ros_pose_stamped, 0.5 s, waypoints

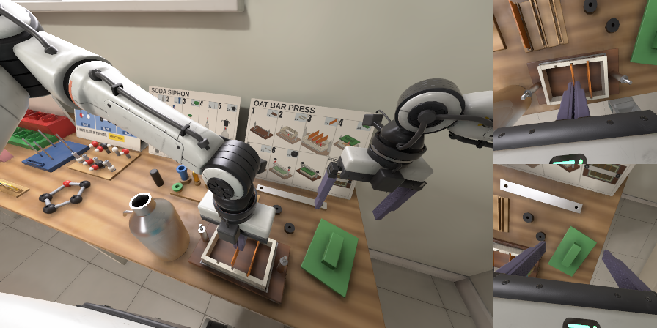R 421 -180 146, 0 0 -100, 0 -100 0, 128. L 304 67 92, 3 0 -100, -15 -99 0, 2. Base. Head 12 43. Camera 151 17 502, 71 15 -68, 21 -98 0
right_pose: {position: {x: 0.4208, y: -0.1800, z: 0.1462}, orientation: {x: -1.000, y: 0.000, z: 0.000, w: 0.001}}
right_gripper: {position: 0.1280}
left_pose: {position: {x: 0.3037, y: 0.0666, z: 0.0917}, orientation: {x: 0.997, y: -0.075, z: 0.016, w: 0.000}}
left_gripper: {position: 0.0017}
base: {forward: 0.0000, left: 0.0000, turn_left: 0.000}
head: {pan: 0.212, tilt: 0.750}

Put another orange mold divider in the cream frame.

right_pose: {position: {x: 0.4207, y: -0.1800, z: 0.1462}, orientation: {x: -1.000, y: 0.000, z: 0.000, w: 0.001}}
left_pose: {position: {x: 0.3018, y: 0.0670, z: 0.0776}, orientation: {x: 0.996, y: -0.075, z: 0.040, w: 0.005}}
left_gripper: {position: 0.0000}
